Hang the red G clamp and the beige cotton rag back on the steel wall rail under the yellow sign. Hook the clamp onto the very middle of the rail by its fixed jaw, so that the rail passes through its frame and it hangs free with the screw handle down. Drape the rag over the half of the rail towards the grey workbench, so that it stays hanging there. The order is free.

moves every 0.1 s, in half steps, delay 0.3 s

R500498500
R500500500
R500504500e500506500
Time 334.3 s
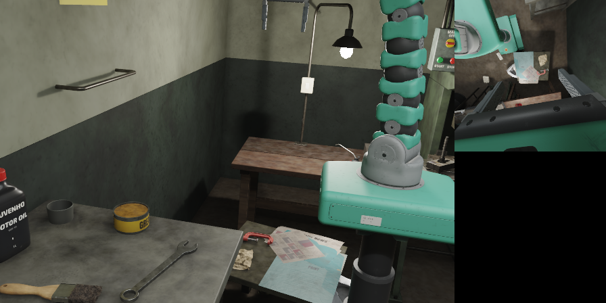C519 R546516591499600500403500523110e592457554

R499510498e500514500
R499518498e500522500
R500524500e500528500
R500530500e500532500
R500536500e500538500
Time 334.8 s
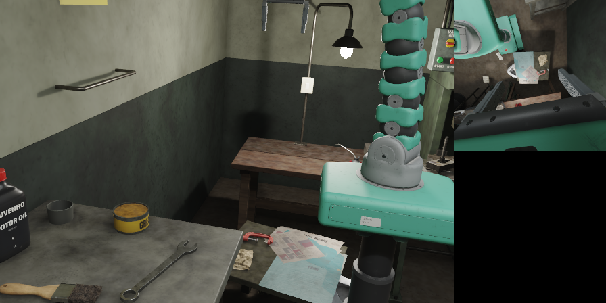C519 R546518591499600499403500523110e592460554

R500540500e500542500
R500546500e500544500
R500550500e499544498
R499546498e499542498
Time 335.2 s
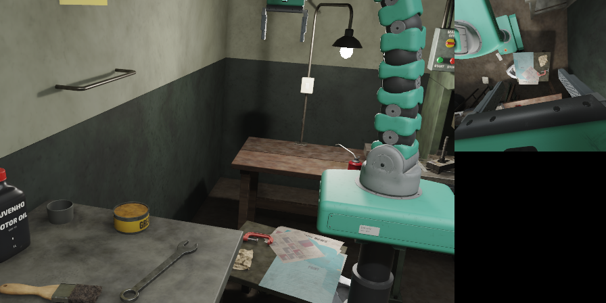C519 R546526591499600500403500523110e592468554

R499538498e500540500
R500536500e500540500
R500538500e500540500
R500538500e500540500
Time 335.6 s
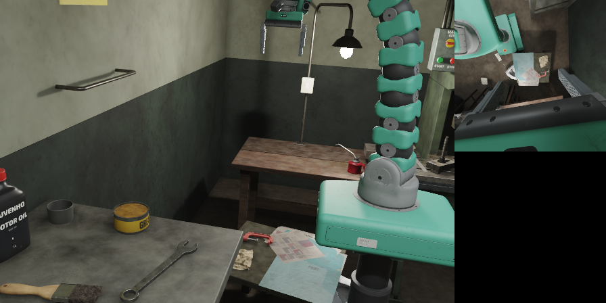C519 R546536591499600499403500523110e592475554

R499536498e500540500
R500538500e500540500
R500538500e500540500
R500536500e500540500
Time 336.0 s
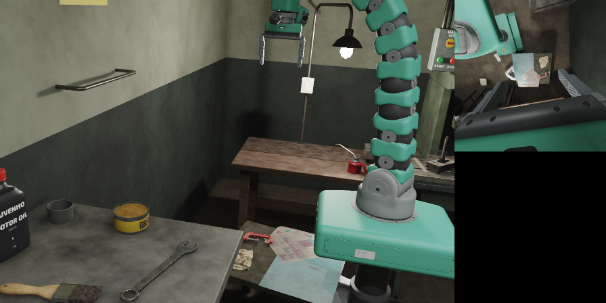C519 R546545591499600500403500523110e592484554

R499538498e502540499
R500538500e502540499
R502538499e500540500
R502536499e500540500
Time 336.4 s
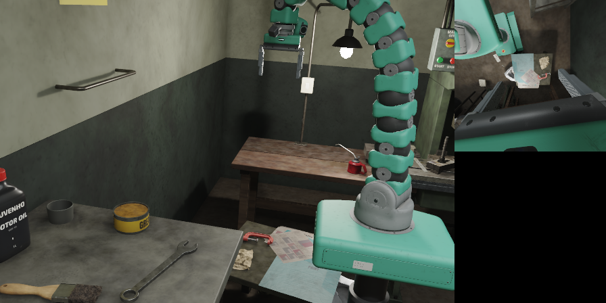C519 R546553591499600500403500523110e592493554

R499536498e500540500
R500538500e500540500
R500538500e500540500
R500536500e500540500
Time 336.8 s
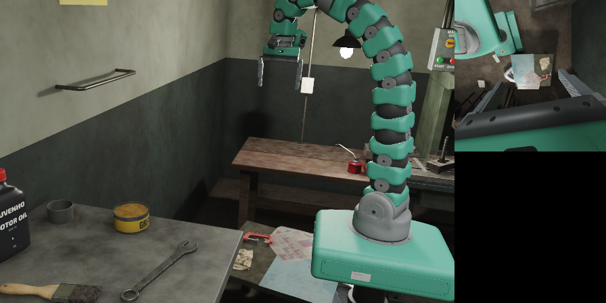C519 R546563591499600499403500523110e592503554

R499536498e500540500
R500540500e500542500
R500540500e500542500
R500540500e500542500
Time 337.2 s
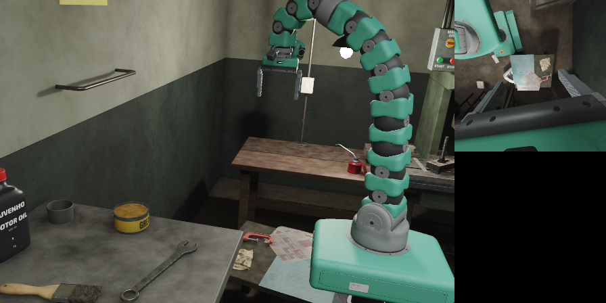C519 R546571591499600500403500523110e592510554

R500538500e500542500
R500540500e500542500
R500540500e500542500
R499540498e500542500
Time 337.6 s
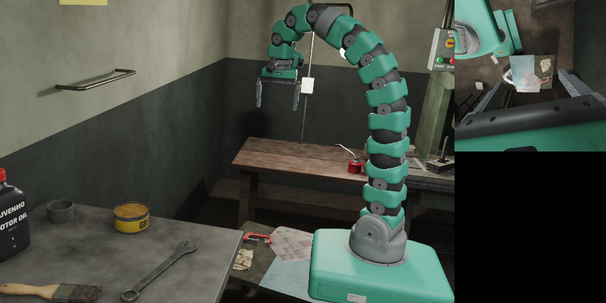C519 R546580591499600500403500523110e592519554

R499540498e500542500
R500538500e500542500
R500540500e500542500
R500540500e500542500
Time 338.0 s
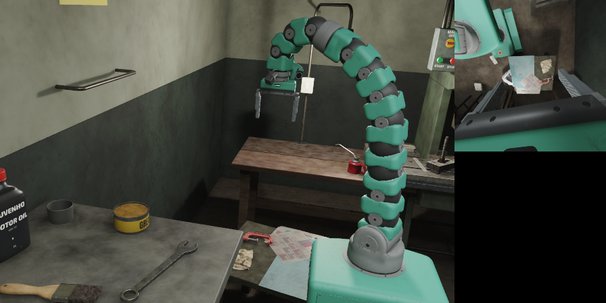C519 R546590591499600499403500523110e592531554

R500540500e500542500
R500538500e500542500
R500538500e500542500
R500540500e500542500
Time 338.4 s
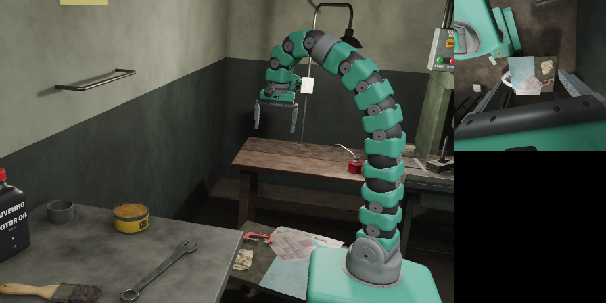C519 R546598591499600500403500523110e592538554

R500540500e500542500
R499534498e500540500
R499530498e500538500
R500524500e500534500
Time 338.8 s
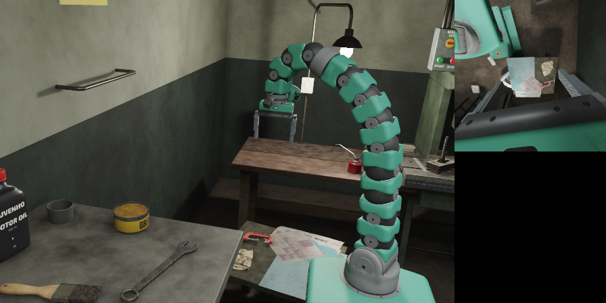C519 R546608591499600499403500523110e592547554

R500516500e500524500
R500510500e500514500
hold
hold
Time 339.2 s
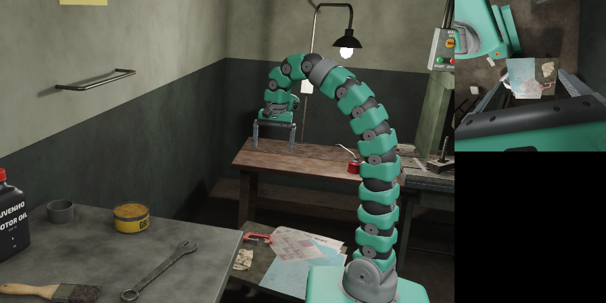C519 R546615591499600500403500523110e592556554

hold
R500500500
hold
R500500500500500500486
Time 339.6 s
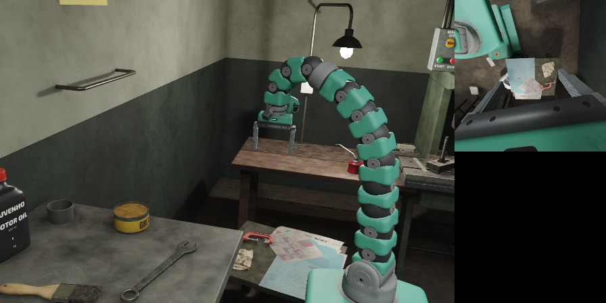C519 R546616591499600500403500523110e592557554

R500510508500496500500
R500522521500492500500
R501540537503486501500
R504558551503482501500
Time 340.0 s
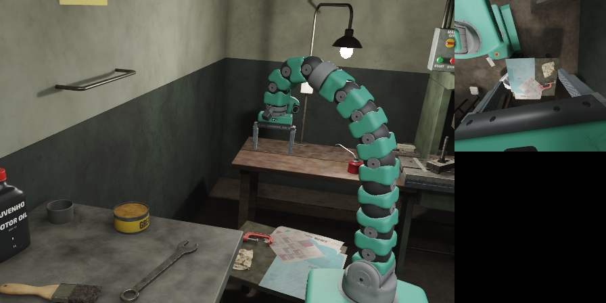C519 R546616591499600500402500522096e592557555

R505572561503478501500
R503578568505474503500
R503580570505474503500
R504580572505474503500
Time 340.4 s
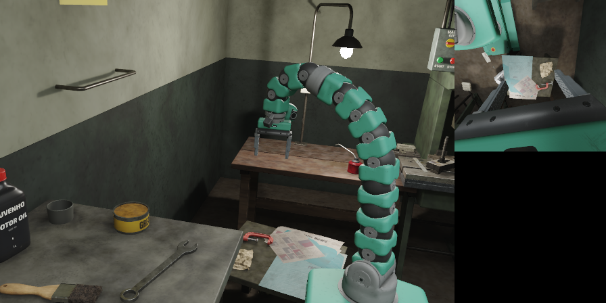C519 R546625598499600500401499513096e591559559

R506580572507474502500
R504580572508474504500
R504578572505474503500e502542566
R503580570505474503500
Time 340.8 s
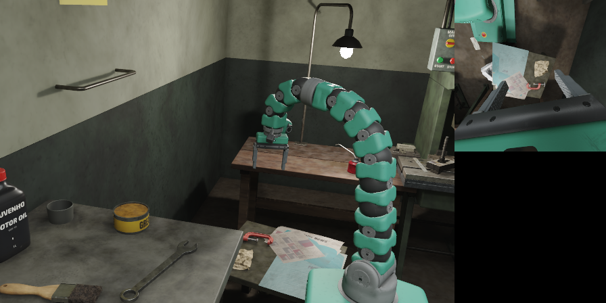C519 R546643614497600501400497493096e590566572

R502582573505472503500
R505580570505472503500
R503580570507474502500
R505580570507474502500
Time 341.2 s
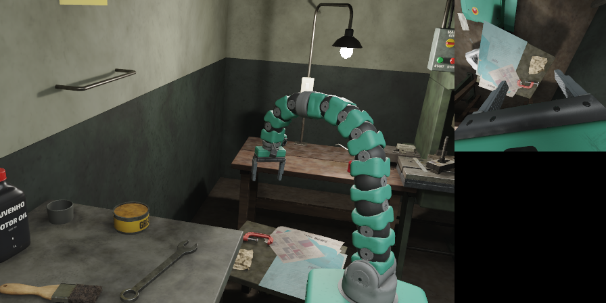C519 R547661629495600504404496474096e590575586

R504580572506474505500
R503582570505474503500
R503580570507474502500
R503580570505472503500
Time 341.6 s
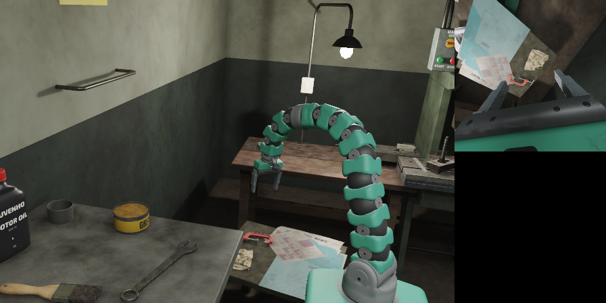C519 R547679645492600505411496454096e588586601

R504580572505472503500
R502580573507474502500
R501582571507474502500
R501580571506474505500
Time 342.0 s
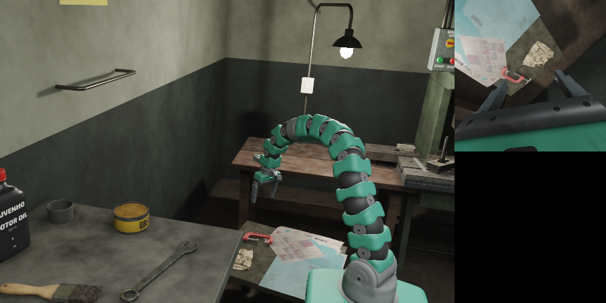C519 R548699662489599505424495435096e586605619

R502580573506474505500
R504580572507474502500
R503580570507474502500
R502578573507474502500e478588549
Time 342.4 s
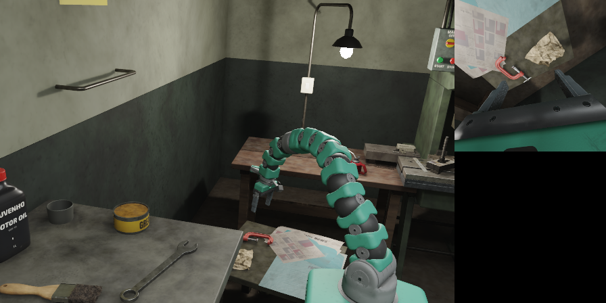C519 R549715676486599505436495423096e584618628

R502580573507474502500e488584561
R503584568505474503500e498590561
R501578565506474505500e500598554
R499570557506476505500e503598543
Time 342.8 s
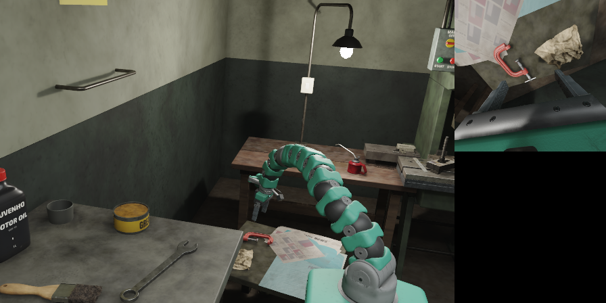C519 R549735694484598505455497411096e577642643

R499554549505482503500e507582536
R500538534503488503500
R499518517
R498502507503498501500
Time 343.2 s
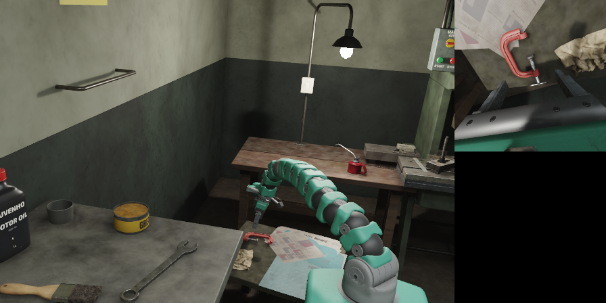C519 R550750706481598505471499404096e577659651

hold
hold
hold
hold
